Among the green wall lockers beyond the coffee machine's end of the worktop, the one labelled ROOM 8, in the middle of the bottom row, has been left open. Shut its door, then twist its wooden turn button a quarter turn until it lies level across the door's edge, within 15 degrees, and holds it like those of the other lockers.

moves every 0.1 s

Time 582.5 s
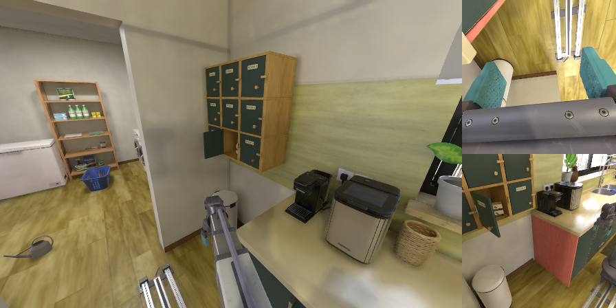C519 R480662402500600500422500438094e487613378

R500500500500500500460
R499500506501502500460
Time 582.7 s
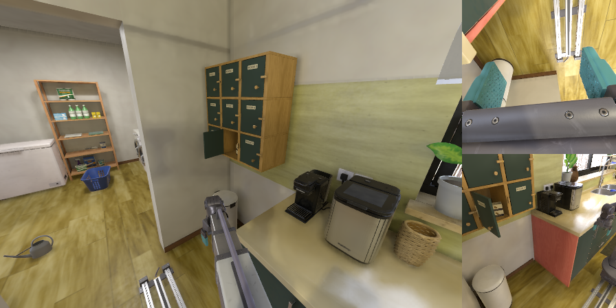C519 R480662402500600500422500438094e487613378

R497500515504505500460
R495500526507509501500
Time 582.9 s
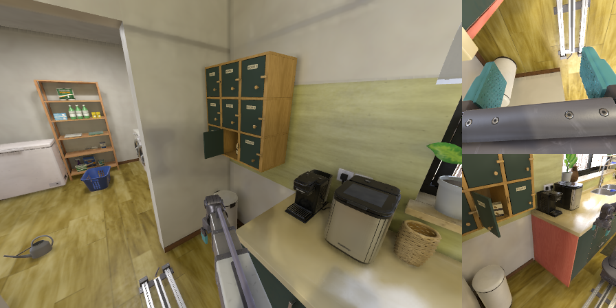C519 R479662405500600502420501440094e486613380

R493499536509513501500
R493498541510515501460
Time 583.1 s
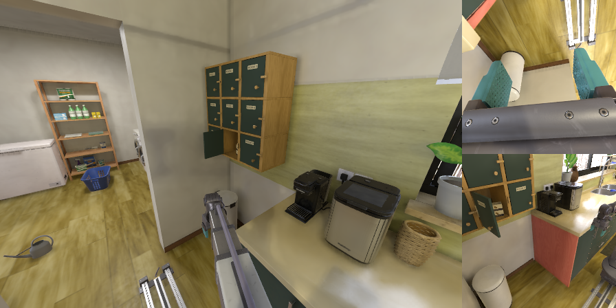C519 R478662414500599510413505451074e485613384

R494498543511516501460
R495497542511516501460
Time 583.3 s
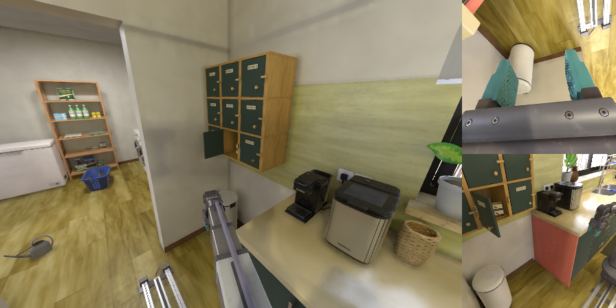C519 R477661423501598517408508461056e483613389

R496496543511516501460
R496495542511516501460
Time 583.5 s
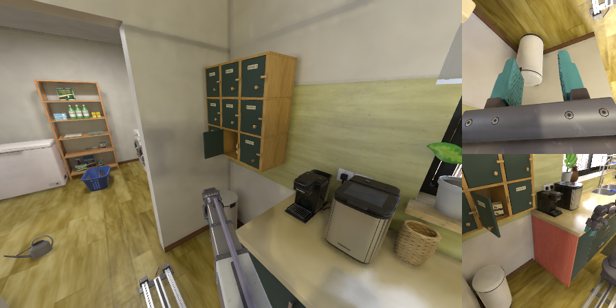C519 R476660432503597525404510473041e482613395

R498495541512516500460
R499494540512515500464
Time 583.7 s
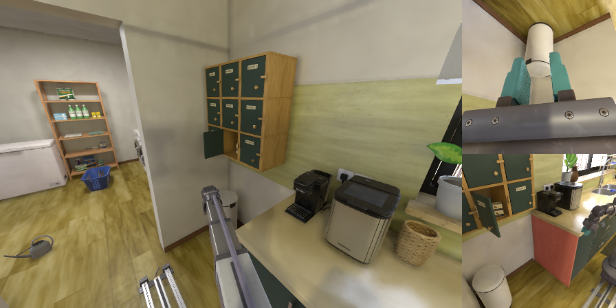C519 R475659441506595532402511485023e480613400

R499494540511515501500
R500492540511516501500
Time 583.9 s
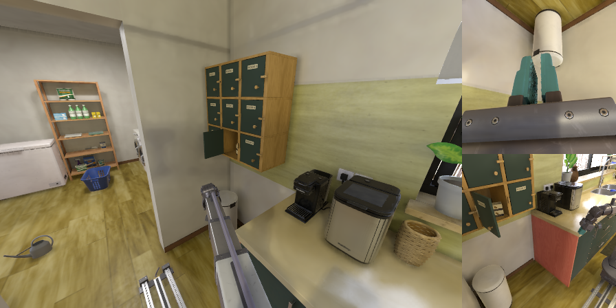C519 R475658449509592538401511496005e478613405

R501492539511516501500
R502491538512516501500
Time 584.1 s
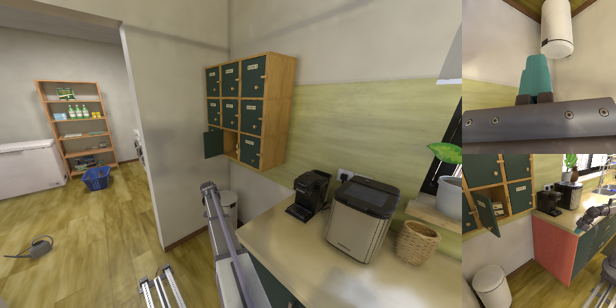C519 R476657457513589544401510509000e477613410

R503491537512516501500
R503491536511516500500
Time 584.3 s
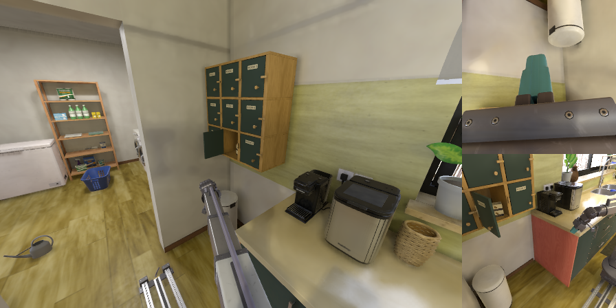C519 R477655465518585549403509521000e475613415

R504491535511516500500
R504490534511515501500
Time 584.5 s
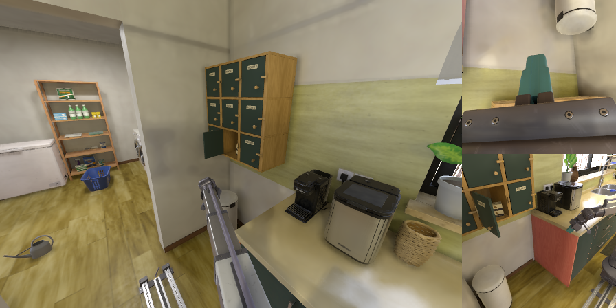C519 R477653470523582552405507530000e473613421

R505490532511515501500
R505491527510513500500
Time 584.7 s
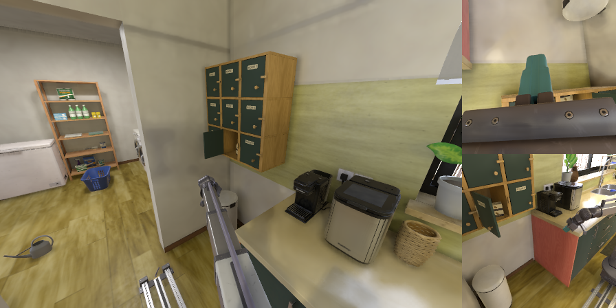C519 R478651477528579555409504541000e472613426

R504493520508510500500
R502496511505506500500
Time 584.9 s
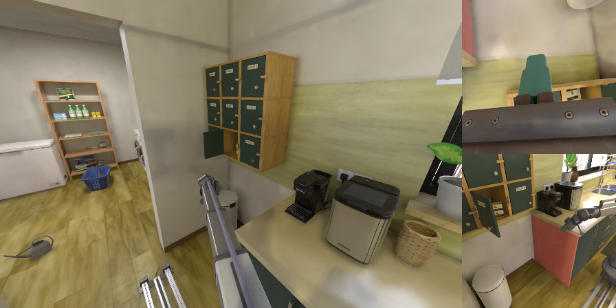C519 R479650482533575558413500549000e471613429

R501498504
hold
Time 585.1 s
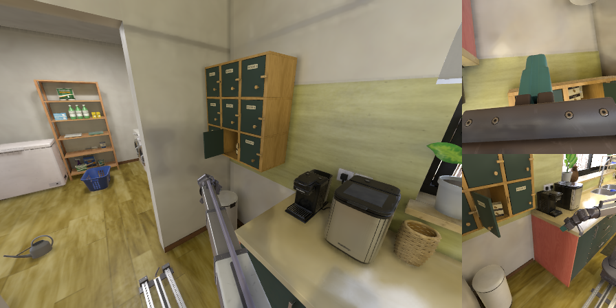C519 R479649483533574558413500550000e470613430

R500499500500500500500
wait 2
B504500500
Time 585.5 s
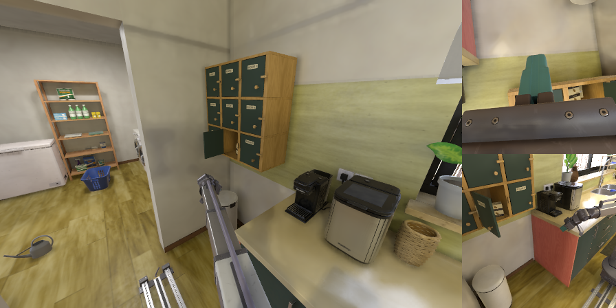C519 R479649483533574558413500550000e470613430

B512500499
B520500498
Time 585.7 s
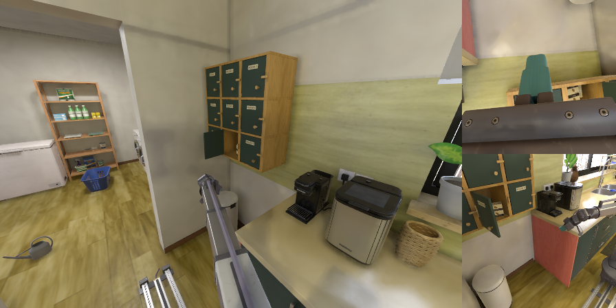C519 R479649483533574559413500550000e470613431

B527500497
B534500497
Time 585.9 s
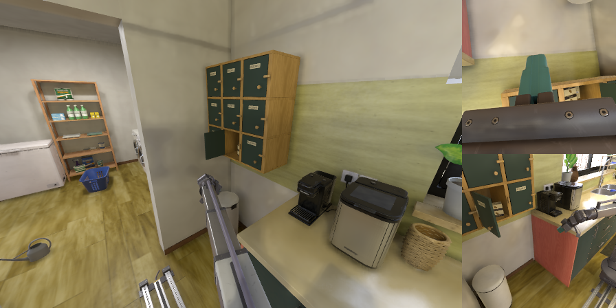C519 R479649483533574558413500550000e470613430

R500500500 B541500497
B547500496
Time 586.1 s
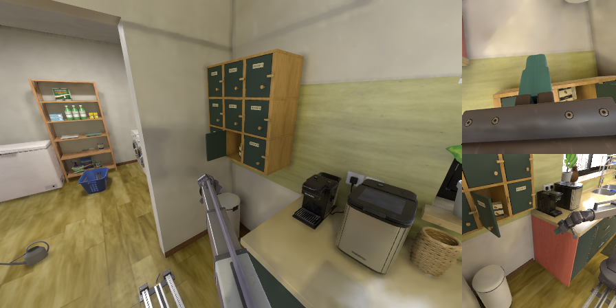C519 R479649483533574558413500550000e472613428

B552500495
B558501495
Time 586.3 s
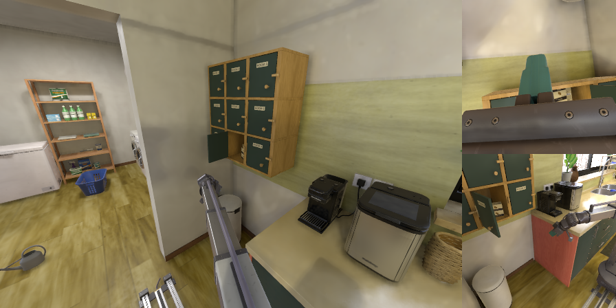C519 R479649483533574558413500550000e472613428

B562501495
B565501494
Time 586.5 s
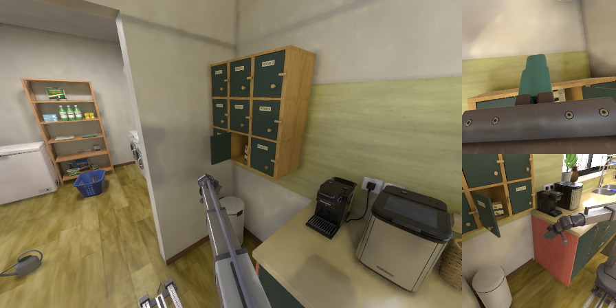C519 R479649483533574558413500550000e472613428

B568502494
B570502494
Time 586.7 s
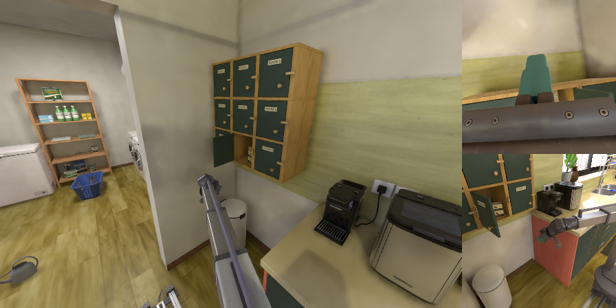C519 R479649483533574558413500550000e470613430

B571502494
B572502493
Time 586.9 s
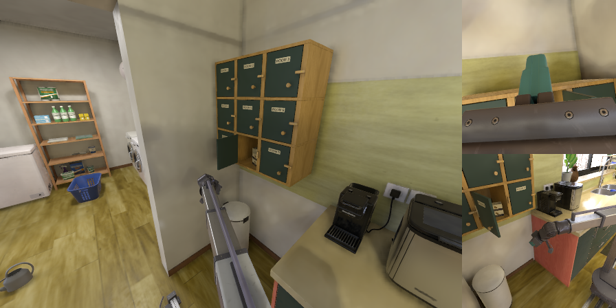C520 R479649483533574558413500550000e472613427

B571503493
B570504494
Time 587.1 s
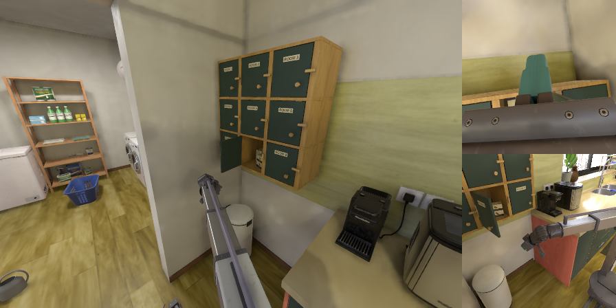C519 R479649483533574558413500550000e472613427

B566503495
B562503495
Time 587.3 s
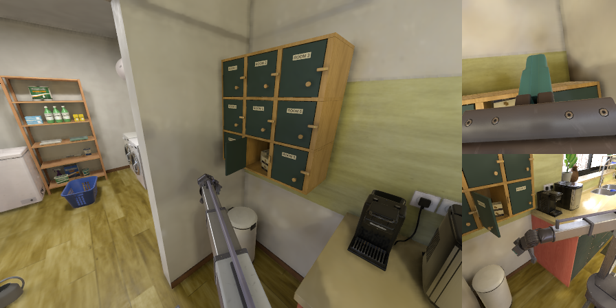C520 R479649483533574558413500550000e472613427

B559504494
B556504495
